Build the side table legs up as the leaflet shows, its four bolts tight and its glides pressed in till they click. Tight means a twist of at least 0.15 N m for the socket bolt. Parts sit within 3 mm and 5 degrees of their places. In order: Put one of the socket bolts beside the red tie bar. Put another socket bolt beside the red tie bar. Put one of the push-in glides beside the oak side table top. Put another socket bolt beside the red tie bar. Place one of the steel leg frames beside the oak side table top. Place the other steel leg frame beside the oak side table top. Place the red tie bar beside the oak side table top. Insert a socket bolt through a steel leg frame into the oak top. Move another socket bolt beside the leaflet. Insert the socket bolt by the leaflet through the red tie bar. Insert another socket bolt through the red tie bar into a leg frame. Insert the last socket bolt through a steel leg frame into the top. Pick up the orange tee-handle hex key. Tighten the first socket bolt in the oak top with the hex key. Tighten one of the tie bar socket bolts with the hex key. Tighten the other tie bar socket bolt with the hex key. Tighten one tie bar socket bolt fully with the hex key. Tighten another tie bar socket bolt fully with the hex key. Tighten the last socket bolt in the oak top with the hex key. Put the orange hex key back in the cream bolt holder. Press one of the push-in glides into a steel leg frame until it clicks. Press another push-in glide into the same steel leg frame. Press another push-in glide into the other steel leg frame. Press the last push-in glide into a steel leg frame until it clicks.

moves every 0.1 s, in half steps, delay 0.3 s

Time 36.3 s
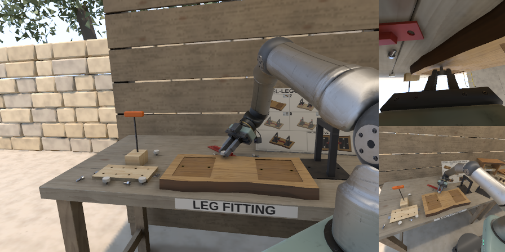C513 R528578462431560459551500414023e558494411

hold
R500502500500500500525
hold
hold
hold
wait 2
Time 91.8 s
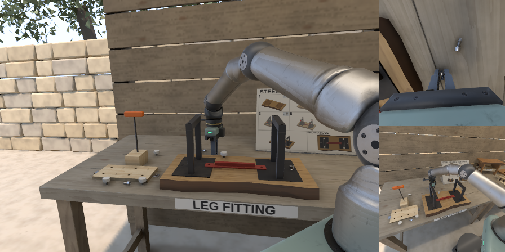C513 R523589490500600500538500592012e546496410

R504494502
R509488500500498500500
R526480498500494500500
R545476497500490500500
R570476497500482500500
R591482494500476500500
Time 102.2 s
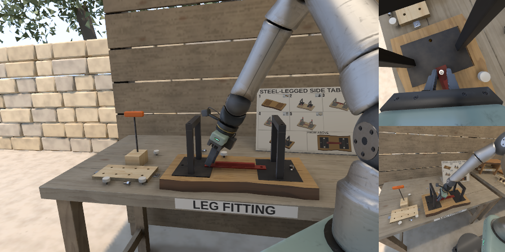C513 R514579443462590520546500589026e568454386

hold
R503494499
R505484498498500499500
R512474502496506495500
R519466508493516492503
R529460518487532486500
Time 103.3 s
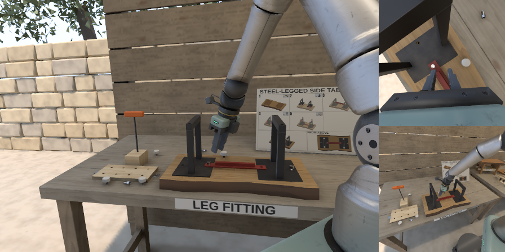C513 R524567449481597515574504567029e552448376

R520500531465582488500
R509506525466584496500
R503510524467586503500
R499512527468586508500
R497510528473582513500
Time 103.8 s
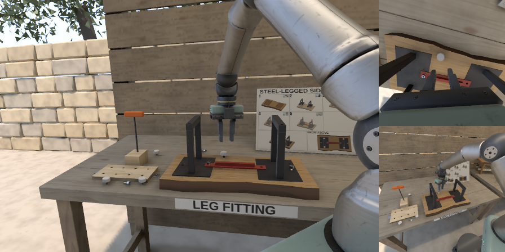C513 R531564458497599488600503495029e540461387

R495508527475578516500
R490510531478578520500
R486512540481580524500
R479514548484578526500
R474516557489578528500
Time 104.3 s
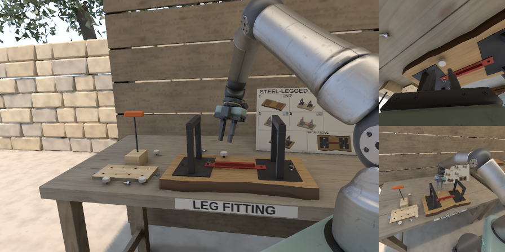C513 R530567466468591475565502424029e546474399

R470518565494576528500
R469520570499576527500
R470522573504574527500e508502502
R470518573506572526500e504502502
R474520570510568524500e504502502
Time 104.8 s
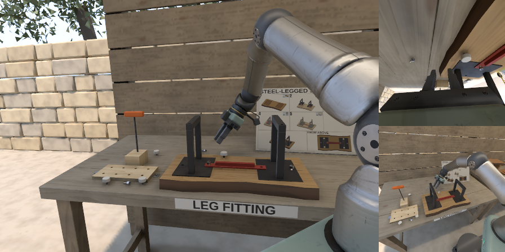C513 R522572483436577504496501400029e554479404

R479522561511562522500e504506505
R486524547509550516500
R492524532506536510500
R495520518504520505500
R496514507502508501500
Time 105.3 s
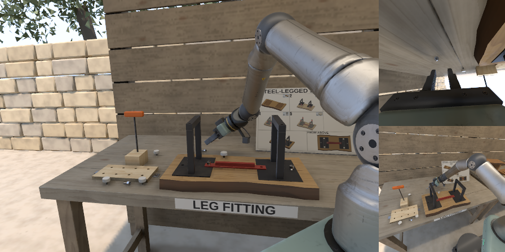C513 R516577501436560548440500420029e555481406

hold
hold
hold
hold
R500500500
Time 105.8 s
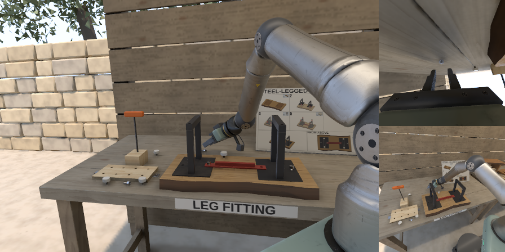C513 R515580503440558555433500426029e555483406

R500502500
R496508503
R492516507502502501500
R488526510
R488532510
R493526505
R498514504
R500506500
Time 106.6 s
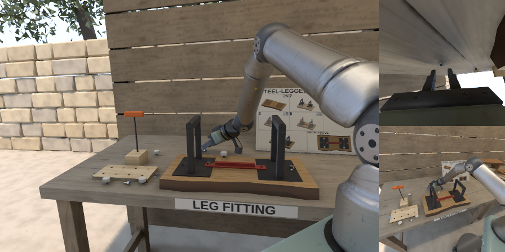C513 R513585505440557556432500427029e554488409

hold
R500500500500500500471
hold
hold
hold
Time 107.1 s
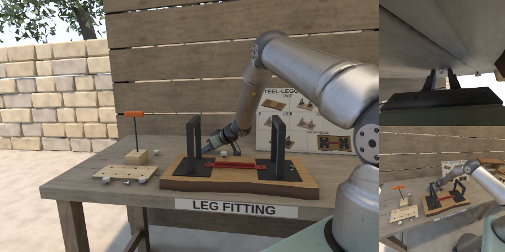C513 R513588505440557556432500427026e553489409

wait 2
R502494496
R506488494497500496500
R514478482492498489500
R522468467484496483500
R536460445477492474500
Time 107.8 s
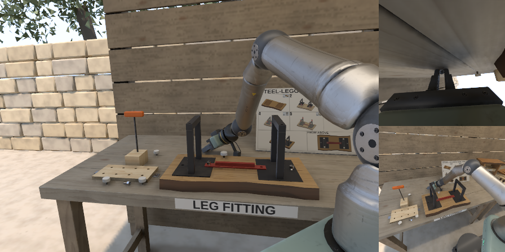C513 R513587505440557556432500427012e553488409

R550458427472488463500e457430450
R561460412470482454500e441436441
R566466402469478452500e440446443
R572472395471474448500
R571476393472470446500
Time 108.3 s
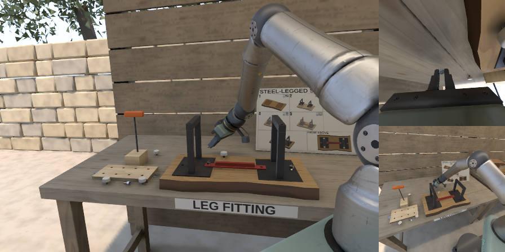C513 R523577490454580539438503421012e545470397

R570478395474468447500
R569482396474470450500
R564490393474474447500
R557498394477478445500
R545510406480486448500
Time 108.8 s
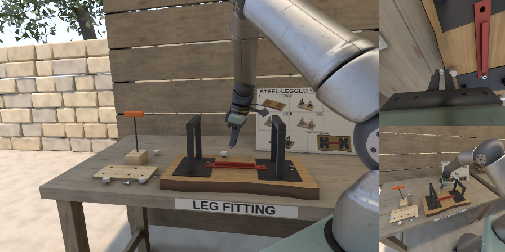C513 R542570462492599509464505407012e532460382

R534518423484492458500
R522524446489496469500
R513522464495498479500
R505516482497500489500
R500510496
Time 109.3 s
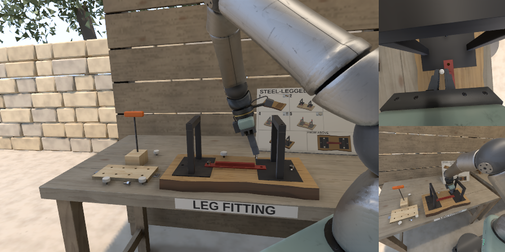C513 R555572437535593493479501402012e515463371

R500506500
hold
hold
hold
R499502502
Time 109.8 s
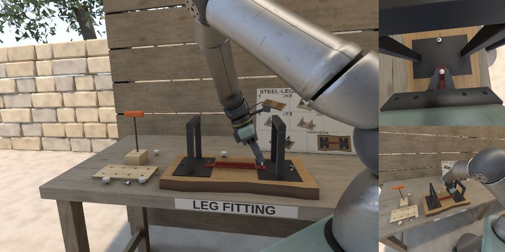C513 R556575434541591491479500402012e512466371

R498506504500498500500
R496508503
R497508501
R500510500
R502510501
R502510501
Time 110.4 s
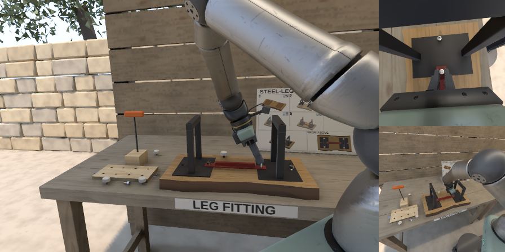C513 R556576434541591492480500402012e511467371

R500510500
R500508500
hold
hold
hold
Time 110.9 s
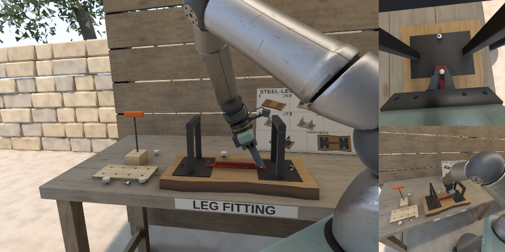C513 R556579434541591492480500402012e511468373

R500500500500500500514
hold
hold
hold
hold
hold
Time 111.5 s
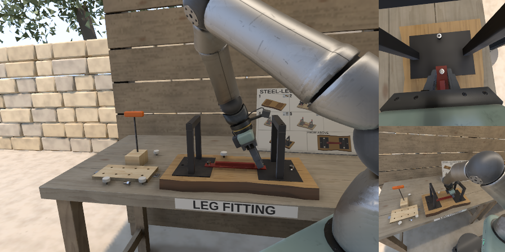C513 R556579434541591492480500402026e511468373

R498492499
R496484500
R487472495501500503500
R474460489502500505496
R457450475502502510500
R440444463502502517500
R424444451504502522500
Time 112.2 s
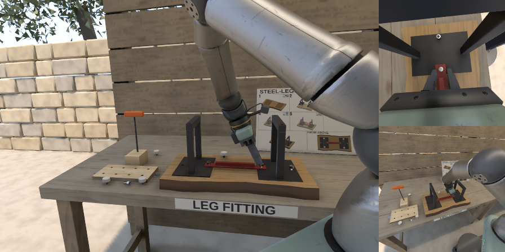C513 R552573433539592492480500402026e512464368

R411448446506504526500
R401460452508508527500
R395470460506510526500
R386482471506510526500
R378490478508512527500
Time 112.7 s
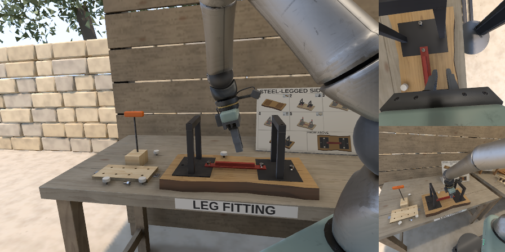C513 R530559420519598497476501403022e520447350

R374494481508514527500
R372494484508514527500
R377498489509514525500
R379504492509512525500
R386516505510510528500e475518500
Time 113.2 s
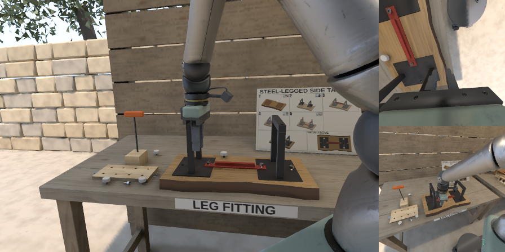C513 R497555414494600503464501407022e521444341

R396530521512508529500
R403548537514504530500
R407560550515502531500
R419566554514500528500
R430564551514500525500
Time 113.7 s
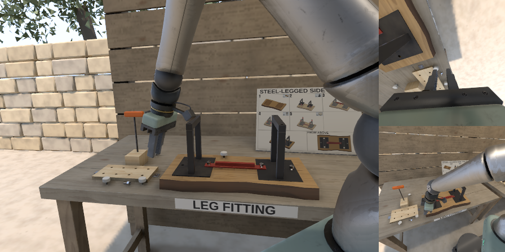C513 R465562417469594515456500410022e514450344

R446556542511500522500
R463546530508500515500
R481530519505500507500
R494518508503500504500
R498508504
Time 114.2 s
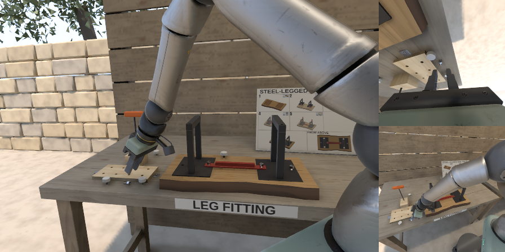C513 R447578428450583524456499410022e512461365

hold
hold
hold
R499506502500502500500
R495514502500504500500
R492522502500506500500
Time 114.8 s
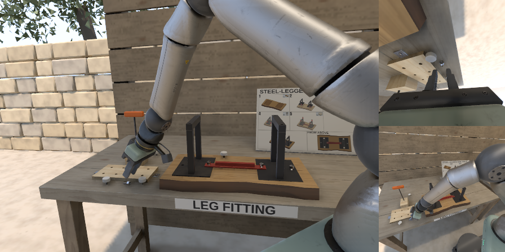C513 R446580429449582525456500410022e512463367

R492526502502506501500
R495526502e480518499
R497522501500502500500
R500514500
R502508501
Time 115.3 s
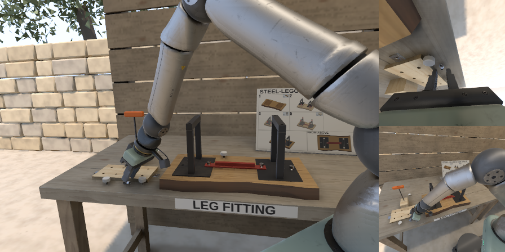C513 R445585430449582528452500412022e509467368

R500504500
hold
hold
R500500500500500500478
hold
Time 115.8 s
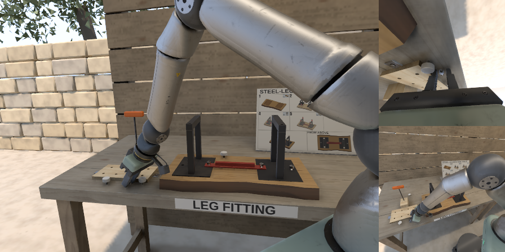C513 R445588430450582528451500413022e507469368

hold
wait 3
R502492501499500497500
R503484504498498495500
R504476505495496493500
R508474506492496489500
